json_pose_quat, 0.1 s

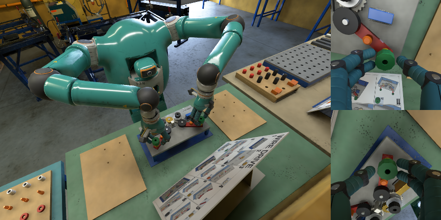R 486 -113 112, 0 0 -100, -74 -67 0, 35, tips 0 -27 145, 12 25 147, -12 25 146. L 485 111 112, 0 0 -100, -17 99 0, 35, tips 0 26 146, 12 -25 146, -12 -25 147. Base. Camera 809 -193 650, -62 26 -74, 46 89 -7
{"right": {"position": [0.486, -0.113, 0.112], "rotation": [0.002, 0.915, -0.404, -0.001], "gripper": 0.035, "thumb": [0.000, -0.027, 0.145], "index": [0.012, 0.025, 0.147], "middle": [-0.012, 0.025, 0.146]}, "left": {"position": [0.485, 0.111, 0.112], "rotation": [0.002, -0.085, 0.996, 0.001], "gripper": 0.035, "thumb": [0.000, 0.026, 0.146], "index": [0.012, -0.025, 0.146], "middle": [-0.012, -0.025, 0.147]}, "base": [0.000, 0.000, 0.000]}

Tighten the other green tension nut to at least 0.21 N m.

{"right": {"gripper": 0.032, "thumb": [0.000, -0.024, 0.145], "index": [0.012, 0.023, 0.147], "middle": [-0.012, 0.023, 0.146]}, "left": {"position": [0.485, 0.110, 0.112], "gripper": 0.032, "thumb": [0.000, 0.023, 0.146], "index": [0.012, -0.023, 0.146], "middle": [-0.012, -0.023, 0.147]}}
